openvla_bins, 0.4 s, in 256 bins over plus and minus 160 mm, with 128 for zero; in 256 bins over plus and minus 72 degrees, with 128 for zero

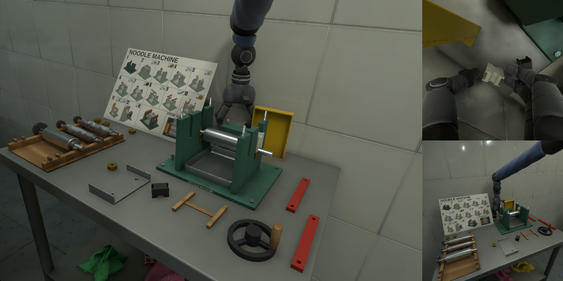R 87 -36 934, -5 88 48, -99 1 -11, 50, tips 0 -37 177, 15 36 178, -15 36 178. Camera 1193, 8 -91 -42

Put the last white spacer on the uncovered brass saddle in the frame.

128 132 130 128 128 128 84 128 128 128 128 128 128 128 128 128
